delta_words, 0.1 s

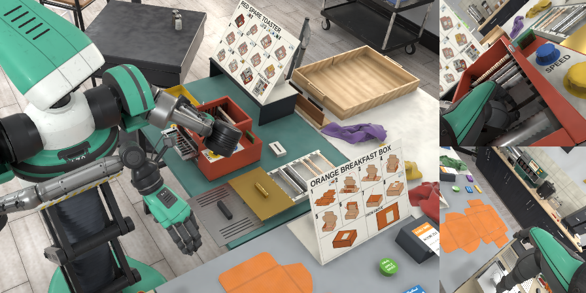R -60 890 668, 0 100 0, 82 0 -57, 96, tips 15 -12 123, 21 106 124, 4 106 125, -13 107 122, -28 104 102. L 1 1250 1394, 0 100 0, -85 1 -53, 0, tips 15 -36 124, 16 -60 126, 6 -44 69, -9 -40 60, -21 -40 54. Base. Camera 1320, 3 68 73, 100 -4 0

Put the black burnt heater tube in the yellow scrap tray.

R right 0 L right 0 open 4t500503500i500498500m500500500r500500500l500500500
